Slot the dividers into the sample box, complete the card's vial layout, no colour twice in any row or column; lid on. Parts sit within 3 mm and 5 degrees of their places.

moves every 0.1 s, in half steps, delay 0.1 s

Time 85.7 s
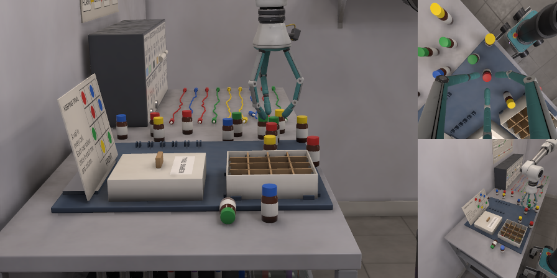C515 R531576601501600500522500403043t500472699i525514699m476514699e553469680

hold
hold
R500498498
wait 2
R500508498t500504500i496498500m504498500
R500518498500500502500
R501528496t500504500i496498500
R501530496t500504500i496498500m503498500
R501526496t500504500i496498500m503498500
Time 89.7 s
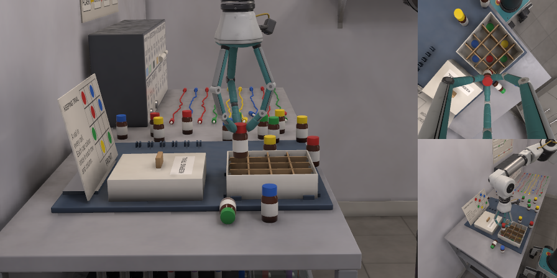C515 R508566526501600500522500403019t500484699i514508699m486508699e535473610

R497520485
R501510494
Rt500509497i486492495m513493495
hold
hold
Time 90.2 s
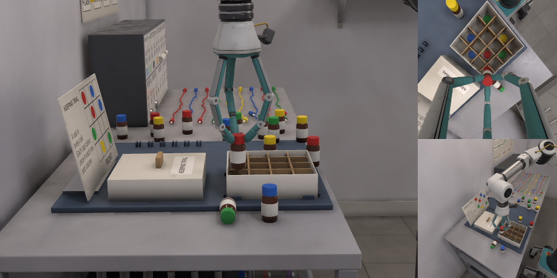C515 R508569523500600500522500403020t500484699i514508699m486508699e535476606

hold
hold
hold
R502498502
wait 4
R502508498t500508497i487493495m512494495
R502518498t500507498i489494496m510495497
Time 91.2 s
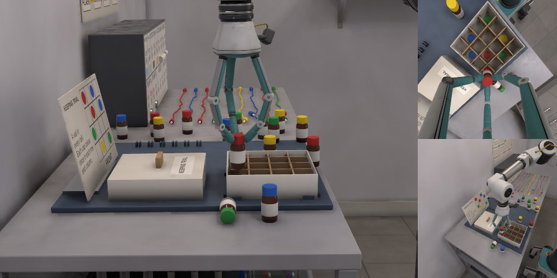C515 R507569523500600500522500403020t500484699i514508699m486508699e535476606

R502534498t500505499i491495497m509496498
R502542498i492496497m508496498
R502546500t500504499m507497498
R502546498i493497498
R502540498t500504499m506497498
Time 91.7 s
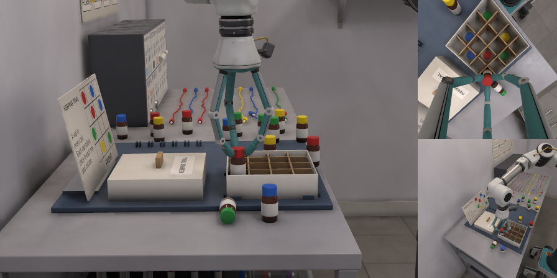C515 R507577523500600500522500403021t500484699i514508699m485509699e534479606

R502530498
Rt500503499i493497498
R502508500i494497498
hold
Rm506498498
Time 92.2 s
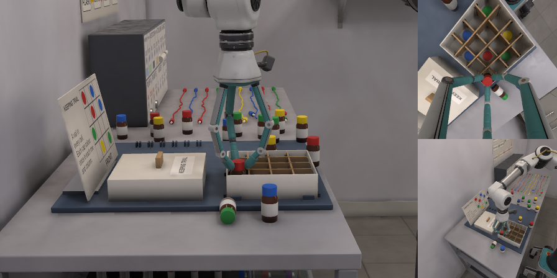C515 R508582523500600500522500403021t500483699i514509699m485509699e533482605

R502498498
R502498498
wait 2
Rt500502500i497498499m503499499
R502500498t500499500i500500501m501500500
Ri501501500m499500500
R502496498t500498500i501501500m498501500
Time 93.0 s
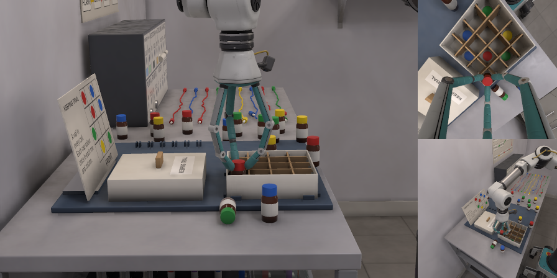C515 R508582523500600500522500403023t500482699i515509700m484509699e533482605

R502482500t500498500i502501499
R503466505t500497500i502502500m498502500
R509460525t500492500i508504500m493504500
R516462549t500492500
R524474585
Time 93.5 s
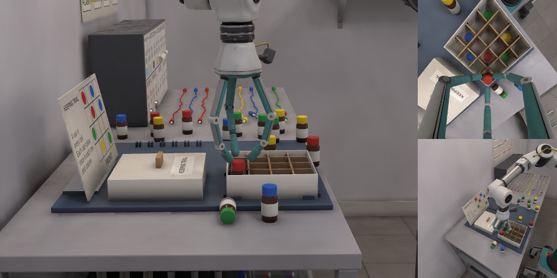C515 R508578525500600500522500403035t500476699i521512700m479512699e533480606

R533484614i502501500
R539492634
R543496643
R543498645
R543498645
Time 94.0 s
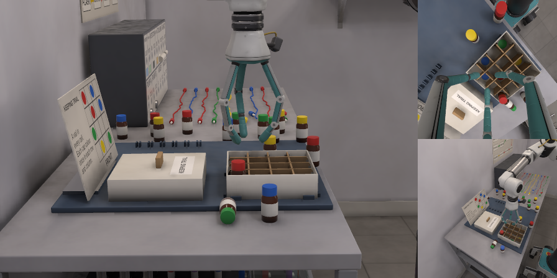C515 R514575548499600499522500403042t500472699i524514700m476514699e534472628

R543498645
R545498646e541480635
R545498646
R543498643
R543498643
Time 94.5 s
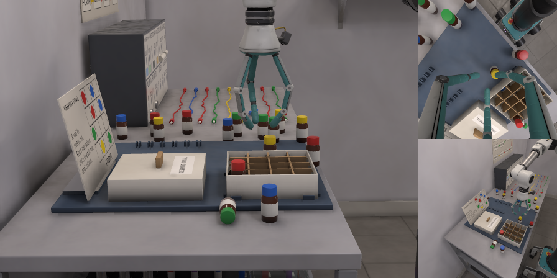C515 R522575578499600499522499403043t500472699i524514700m476514699e541467655

R544498641
R542500637
R538498628e580510617
R534498610
R528498591
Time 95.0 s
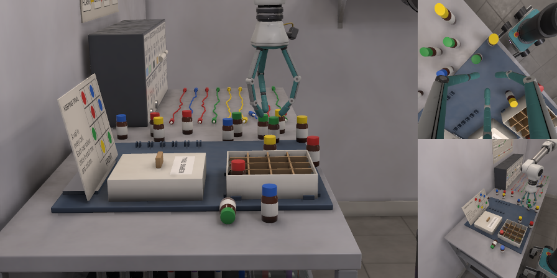C515 R530575605500600499522499403043t500472699i524514700m476514699e555468681

R522502565
R515504542e532526546
R509504523
hold
hold
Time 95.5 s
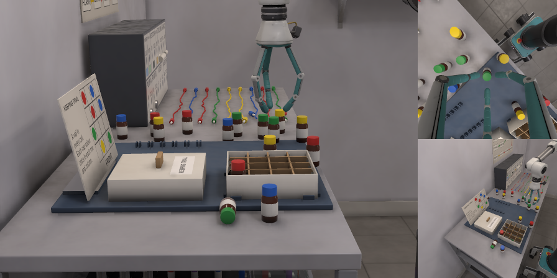C515 R533576617500600499523499403043t500472699i524514700m476514699e564471693

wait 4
R501498496
hold
hold
R500508498t500504500i496498500m504498500
R500518498
R500528498t500504500i496498500m504498500
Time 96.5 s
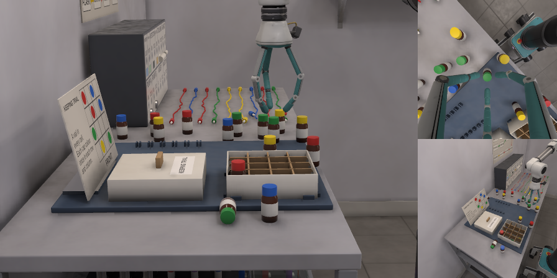C515 R533576617500600500522500403041t500473699i524513700m477513699e564471694

R501530496t500504500i496497500m504498500
R501526496t500504500i496497500m504498500
R503522497t500504500i496497500m504498500
Rt500504500i495498500m504498500
Rt500504500i495498500m504498500
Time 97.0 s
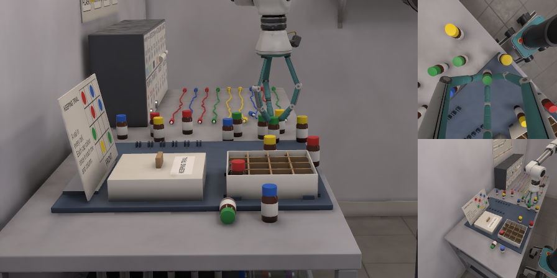C515 R533582617500600500522500403026t500480699i517509699m483510699e562474693

Rt500504500i495498500m504497500
Rt500502499i496497498m504497498
R500500498t500506497i491494496m509495496
Rt500510496i487492494m513493494
Ri487493495m512493496
hold
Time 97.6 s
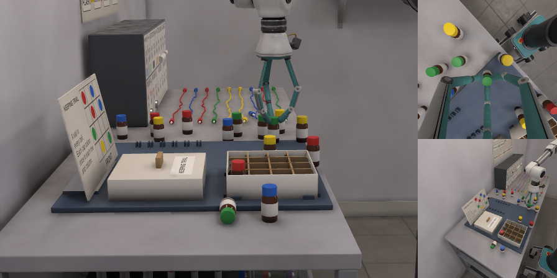C515 R533583617500600500522500403020t500483698i514507699m486508699e561474693

R502494498t500511497i485492494m514492495
R501480496t500514495i481489492m519490492
R500460492t500515495i480489492m520489492
R496438481
R492422465t500514496
